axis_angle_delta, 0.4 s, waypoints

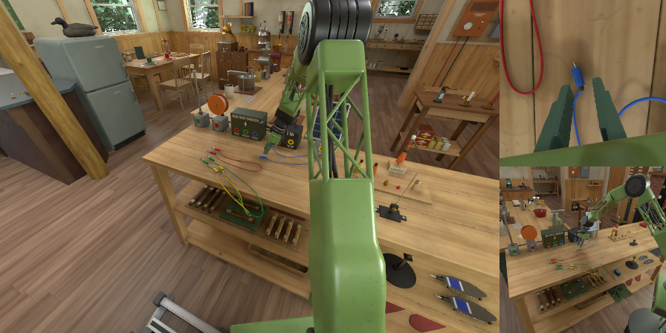R 878 21 919, 10 36 -93, 97 -26 0, 26. Base. Head -6 38. Camera 26 186 1502, 78 -8 -62, -10 -100 0

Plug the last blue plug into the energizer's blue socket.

position: -0.4 0.3 -0.3; rotation: 0.00 0.08 1.00 2.9
base: 0.0 0.0 0.0
head: -0.5 0.0
